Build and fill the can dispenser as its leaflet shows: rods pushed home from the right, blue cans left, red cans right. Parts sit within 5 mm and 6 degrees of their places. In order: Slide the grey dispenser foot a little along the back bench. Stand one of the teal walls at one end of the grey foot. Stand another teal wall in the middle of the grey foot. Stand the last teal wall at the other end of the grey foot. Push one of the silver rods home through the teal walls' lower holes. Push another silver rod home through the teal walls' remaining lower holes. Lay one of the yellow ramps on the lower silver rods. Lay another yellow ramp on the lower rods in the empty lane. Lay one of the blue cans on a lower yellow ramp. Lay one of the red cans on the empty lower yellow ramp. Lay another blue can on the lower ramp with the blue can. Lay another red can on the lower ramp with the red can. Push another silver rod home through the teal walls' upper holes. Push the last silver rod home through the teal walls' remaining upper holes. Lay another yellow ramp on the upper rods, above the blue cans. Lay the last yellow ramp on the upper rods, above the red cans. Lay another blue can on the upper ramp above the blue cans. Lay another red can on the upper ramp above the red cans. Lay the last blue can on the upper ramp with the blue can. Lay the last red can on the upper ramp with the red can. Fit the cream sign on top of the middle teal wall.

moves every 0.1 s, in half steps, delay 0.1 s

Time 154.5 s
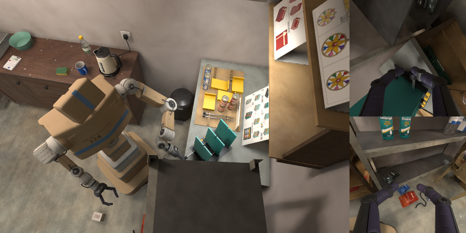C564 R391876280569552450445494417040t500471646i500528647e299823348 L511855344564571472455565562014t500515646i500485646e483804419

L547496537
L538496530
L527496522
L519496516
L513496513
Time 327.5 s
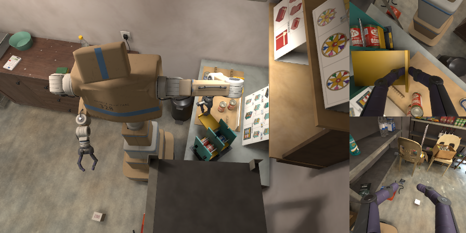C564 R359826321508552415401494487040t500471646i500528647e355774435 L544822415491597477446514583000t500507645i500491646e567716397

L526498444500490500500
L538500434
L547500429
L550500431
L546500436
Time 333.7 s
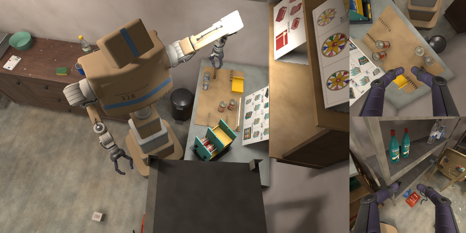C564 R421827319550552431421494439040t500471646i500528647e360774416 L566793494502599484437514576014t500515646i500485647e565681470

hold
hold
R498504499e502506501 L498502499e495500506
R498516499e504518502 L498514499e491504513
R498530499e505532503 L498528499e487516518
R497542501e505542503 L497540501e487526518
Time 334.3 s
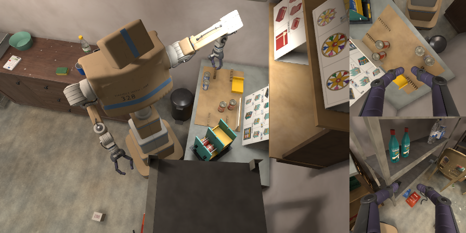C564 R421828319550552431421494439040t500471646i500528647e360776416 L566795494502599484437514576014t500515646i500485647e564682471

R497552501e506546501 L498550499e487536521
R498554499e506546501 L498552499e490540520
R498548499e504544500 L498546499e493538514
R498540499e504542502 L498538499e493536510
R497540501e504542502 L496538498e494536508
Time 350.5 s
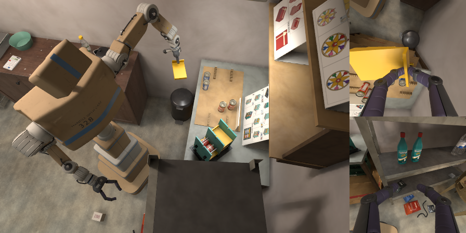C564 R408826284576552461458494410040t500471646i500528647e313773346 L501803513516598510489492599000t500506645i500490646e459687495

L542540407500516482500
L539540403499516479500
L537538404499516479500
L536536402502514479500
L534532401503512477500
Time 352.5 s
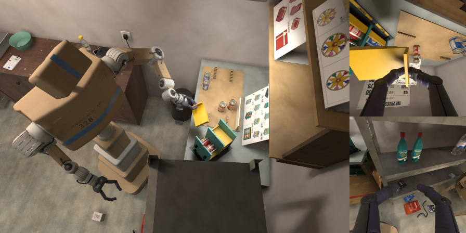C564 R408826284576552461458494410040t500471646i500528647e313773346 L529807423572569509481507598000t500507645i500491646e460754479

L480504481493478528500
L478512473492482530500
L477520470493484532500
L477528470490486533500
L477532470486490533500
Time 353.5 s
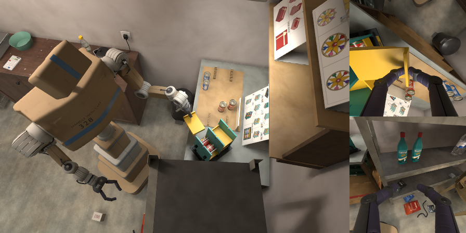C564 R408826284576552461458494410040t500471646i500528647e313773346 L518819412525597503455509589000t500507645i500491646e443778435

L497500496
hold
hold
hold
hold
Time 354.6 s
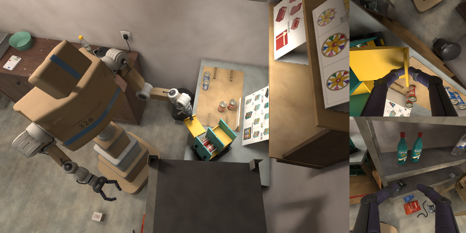C564 R408826284576552461458494410040t500471646i500528647e313773346 L520821407520598501452509587000t500507645i500491646e447777432

L510496494
L507496495
L507496490498498499500
L506496483500496500500
L504496475500492500500
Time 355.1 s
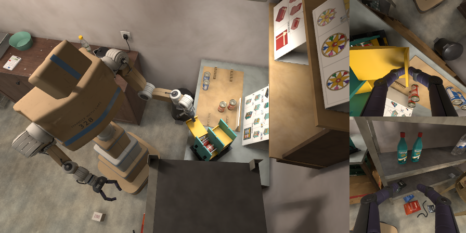C564 R408826284576552461458494410040t500471646i500528647e313773346 L523821404520598500451510587000t500507645i500491646e450775430

L502496470499488497500
L503496463499486497500
L508496457500486500500
L521496445500488500500
L533498438
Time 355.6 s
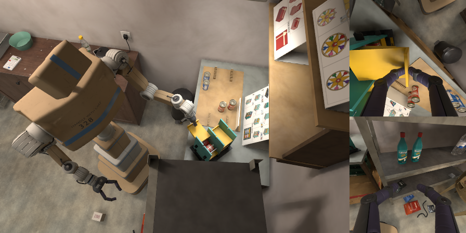C564 R408826284576552461458494410040t500471646i500528647e313773346 L525821396521598503443510581000t500507645i500491646e455773428

L543500432498498499500
L547500428
L546498431
L541498440
L526506462
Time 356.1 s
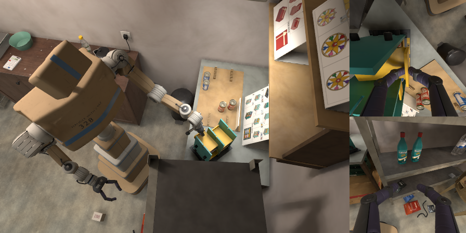C564 R408826284576552461458494410040t500471646i500528647e313773347 L536822378520598504440509579000t500507645i500491646e469758415

L508514484
L499516497498500499500
L496514503
hold
L495500502
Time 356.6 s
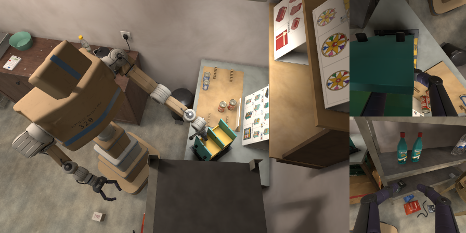C564 R408826284576552461458494410040t500471646i500528647e313773347 L540826374520598504440510579000t500507645i500491646e474746407

R498498499 Lt500476486i500542465
hold
hold
L494496504
L493496505
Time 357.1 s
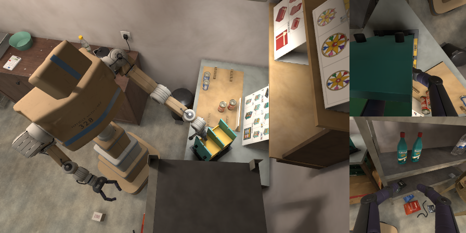C564 R408826284576552461458494410040t500471646i500528647e313773346 L540827374520598503440510579000t500508645i500492646e474747407

L493496505
hold
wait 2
L496496503
Lt500482490i500534476
Lt500494497i500513494
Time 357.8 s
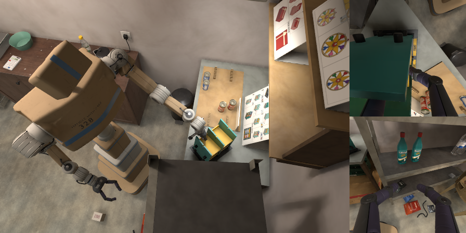C564 R408826284576552461458494410040t500471646i500528647e313773346 L539827374520598503440510579000t500508645i500491646e473750409

Lt500501500i500499500
Lt500503500i500497500
Lt500505500i500496500
Lt500518500i500483500
Lt500528500i500472500
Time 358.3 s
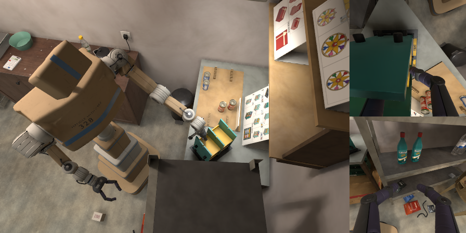C564 R408826284576552461458494410040t500471646i500528647e313773346 L539827374520598503440510579009t500513646i500487646e473750409

Lt500524500
hold
hold
Li500498500
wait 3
L496492500
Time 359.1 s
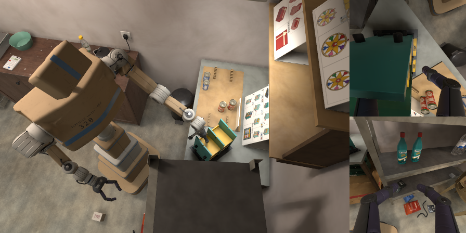C564 R408826284576552461458494410040t500471646i500528647e313773346 L539827374520598503440510579063t500540646i500460646e473750409

L491472500
L485452504499498497500
L479448512497490492500
L470456523494480486500
L469470531489474481500
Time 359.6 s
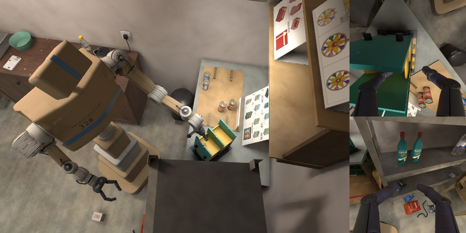C564 R408826284576552461458494410040t500471646i500528647e313773346 L536818375524597503437514576063t500540646i500460646e469757414

L470480537487472480500
L474486543486470479500
L476488548484472479500
L480490553484472479500
L483492556484474479500
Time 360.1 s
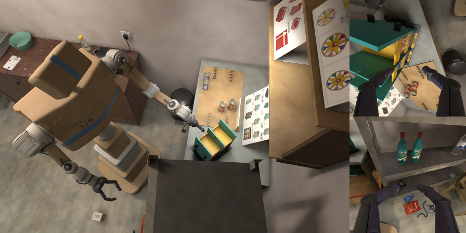C564 R408826284576552461458494410040t500471646i500528647e313773346 L530814386542591498425535556063t500540646i500460646e457772429

L486496560482474478500
L489498562479474479500
L491500563479476479500
L492502561479476479500
L490504560478478478500
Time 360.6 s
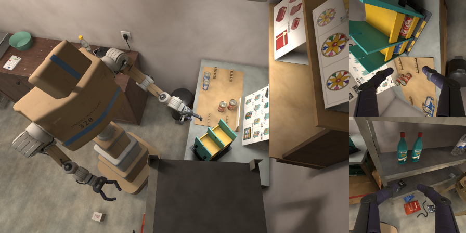C564 R408826284576552461458494410040t500471646i500528647e313773346 L528813402559581495424558529063t500540646i500460646e446777448

L492506556479478476500
L492510556479478476500
L493512555476480477500e444502537
L490512551476480477500
L489512548477480475500
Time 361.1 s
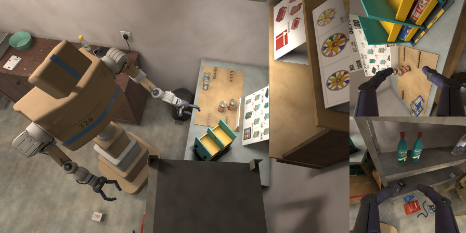C564 R408826284576552461458494410040t500471646i500528647e313773346 L527816416575566492434575501063t500540646i500460646e433777462

L491512549477482475500
L490514547476482477500
L490516547476482477500
L490514547476482477500
L489514548476482477500
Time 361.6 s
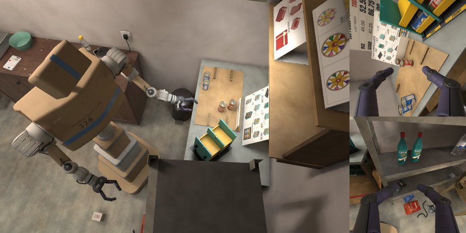C564 R408826284576552461458494410040t500471646i500528647e313774346 L525820429588547494453584473063t500540646i500460646e420777467

L488512546476484477500
L489512548475484474500
L490512551475482474500
L488510555474482476500
L487508556474482476500
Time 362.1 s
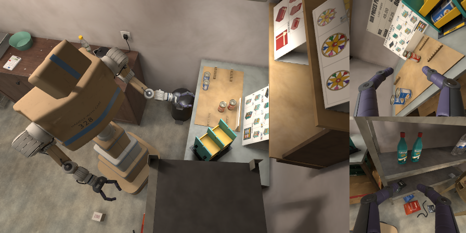C564 R408826284576552461458494410040t500471646i500528647e313774346 L523823442597526500478583448063t500540646i500460646e412777464

L487506561475484474500
L490502564477484475500
L488498572476484477500
L488494577476484477500
L485492584474484476500
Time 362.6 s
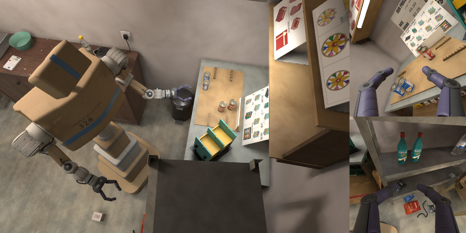C564 R408826284576552461458494410040t500471646i500528647e313774346 L520824460599506510503571429063t500540646i500460646e411779459

L485490589474484476500
L483490588473484478500
L482492585472484479500
L481496578470482483500
L483502565469482487500
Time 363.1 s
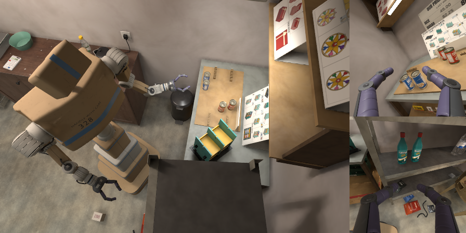C564 R408826284576552461458494410040t500471646i500528647e313774346 L516822484596490525527548416063t500540646i500460646e415780455

L484508555468482488500
L482514549467482490500
L482518540466482492500
L482522531466484496500
L483522525468484497500
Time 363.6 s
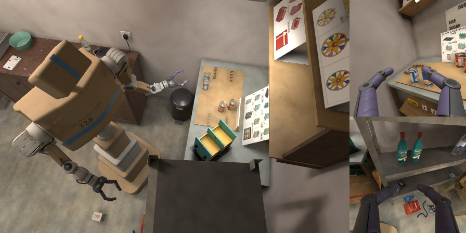C564 R408826284576552461458494410040t500471646i500528647e313774346 L512826497590492542543518412063t500540646i500460646e419781452

L486518520472486497500
L488514514479488498500
L493508510487492500500
L496504504493496501500
hold
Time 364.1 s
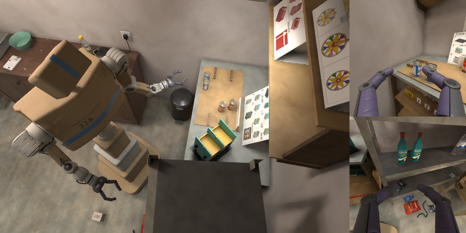C564 R408826284576552461458494410040t500471646i500528647e313774346 L509831502586500552552500414063t500540646i500460646e419782449

hold
hold
B500504495
B502514481
B504528463
B505538451
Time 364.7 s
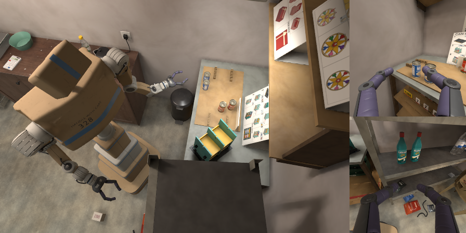C564 R407826285575552460456495411040t500471646i500528647e314774349 L512830500587500550550500413063t500540646i500460646e422782450

B505538450
B504531459
B502519475
hold
hold
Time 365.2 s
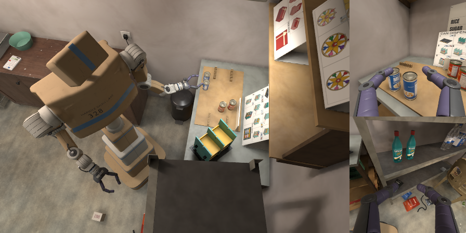C564 R405825294568552449443494418040t500471646i500528647e321774371 L541832492593501537537500407063t500540646i500460646e443782454

hold
hold
hold
hold
hold
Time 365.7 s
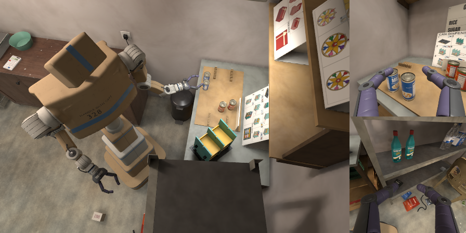C564 R404826294568552449443494418040t500471646i500528647e321774371 L541831491593500536536500407063t500540646i500460646e444782454

hold
R496500498 L496498498
R498508499e500510500 L498506499e497510496
R500522500e502526501 L500522500e495526493
R500538500e502540501 L500538500e496540491
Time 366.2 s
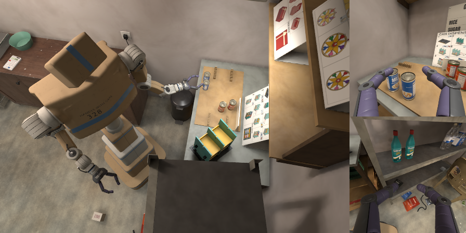C564 R404826294568552449443494418040t500471646i500528647e321774371 L541831491593500536536500407063t500540646i500460646e444782453

R498550499e503546499 L498548499e504546491
R498552499e503546499 L498552499e508546493
R498548499e502544501 L498548499e504544496
R498544499e502544501 L498544499e502544496
R497542501e500542500 L498540499e499544497
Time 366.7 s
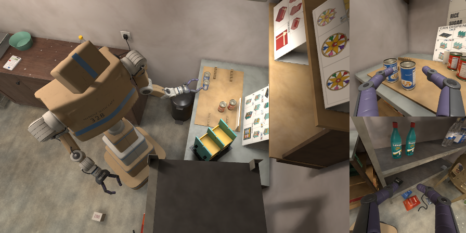C564 R404839293568552449443494418040t500471646i500528647e322785371 L541844491593500536536500407063t500540646i500460646e445794451

R497542501e500542500 L498540499e497544496
R498540499e500542500 L498538499e497544496
R498532499e501542503 L500530500e489544495
R498518499e498532504 L500518500e484536492
L497504501
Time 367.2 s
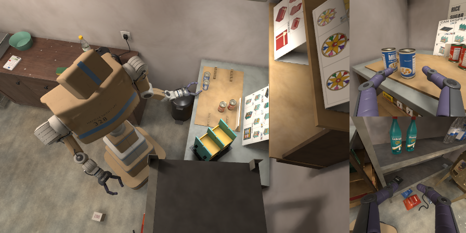C564 R404850294568552449443494418040t500471646i500528647e322797371 L541855491593500536536500407063t500540646i500460646e444805450

hold
R500500500
hold
hold
L519498507
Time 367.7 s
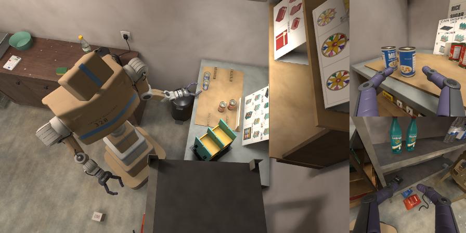C564 R404851294568552449443494418040t500471646i500528647e322798372 L541856491593500536536500407063t500540646i500460646e442807450

L539500515
L549502518
L549502518
L539500515
L528498512
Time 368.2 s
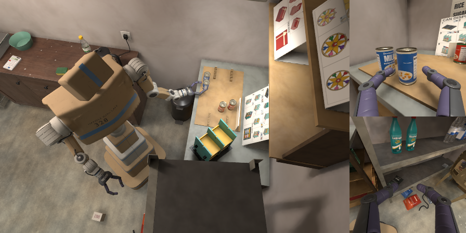C564 R404851294568552449443494418040t500471646i500528647e322799372 L550856494593500536536500407063t500540646i500460646e455806454

L514496507
hold
hold
hold
Lt500495500i500505500
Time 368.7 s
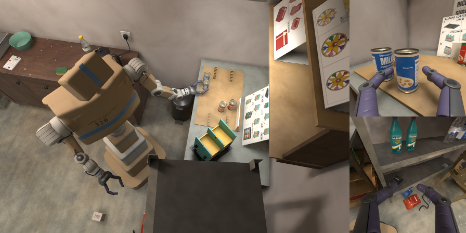C564 R404851294568552449443494418040t500471646i500528647e322799372 L554856496593500536536500407063t500540646i500460646e460804455

hold
Lt500495500i500505500
Lt500495500i500505500
Lt500495500i500505500
Lt500495500i500505500
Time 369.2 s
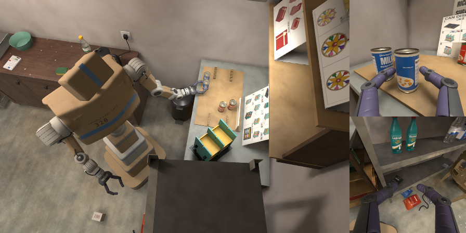C564 R404851294568552449443494418040t500471646i500528647e322799372 L554856496593500536536500407050t500533646i500466646e460804455

Lt500495499i500507499
Lt500483496i500525493
Lt500472490i500540483
Lt500469488i500545480
Lt500468487i500545479
hold
L498494499
L498480499
L498462499
L496458500
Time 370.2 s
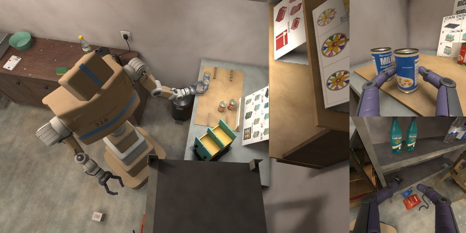C564 R404851294568552449443494418040t500471646i500528647e322799372 L554855496593500536536500407045t500530645i500469646e458805455

L496464498
L498478499
hold
hold
hold
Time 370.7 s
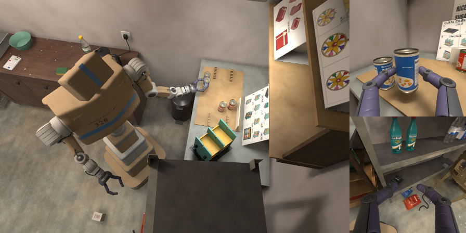C564 R404851294568552449443494418040t500471646i500528647e322799372 L554849496593500536536500407045t500530645i500469646e451806453

L500492491508504502500
L504490484514508507500
L505488476521514511500
L509486469525518513500
L506484465527522513500
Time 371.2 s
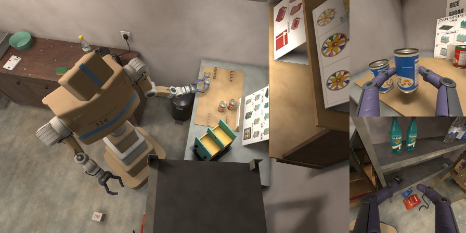C564 R404851294568552449443494418040t500471646i500528647e322799372 L555848493595502531531510405045t500530645i500469646e449806454

L505482462528524512500
L500482460527526509500
L498480459525526508500
L495478457523528507500
L492478453524530505500
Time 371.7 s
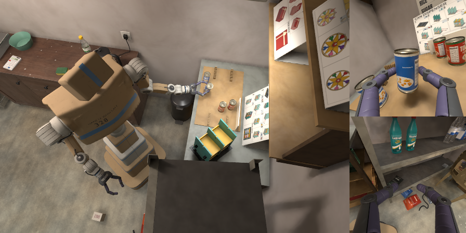C564 R404851294568552449443494418040t500471646i500528647e322799372 L557845482599507512508535407045t500530645i500469646e442805461

L489478454523530503500
L488478452524532501500
L489478450522532500500
L489478450522530500500
L489476445524532501500
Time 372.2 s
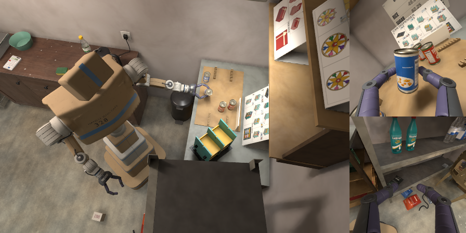C564 R404851294568552449443494418040t500471646i500528647e322799372 L555840469598510486483554418045t500530645i500469646e437802471

L489476445524532501500
L492478445524530501500
L495480444524528501500
L496478442526530502500
L496480442526530502500
